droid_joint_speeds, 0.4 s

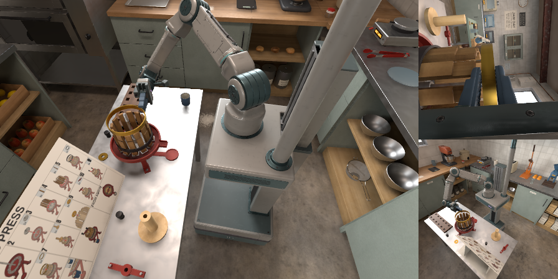R joints 53 69 37 99 32 84 127, 470 -4 232, -22 97 0, 0 0 100, 18. Torso joints 599. Base. Camera 101 567 840, 9 -60 -80, -99 -17 1

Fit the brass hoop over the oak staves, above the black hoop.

[-0.04, 0.09, -0.04, -0.08, -0.04, 0.01, -0.03, 1.00, 0.000, 0.000, 0.000, 0.000]
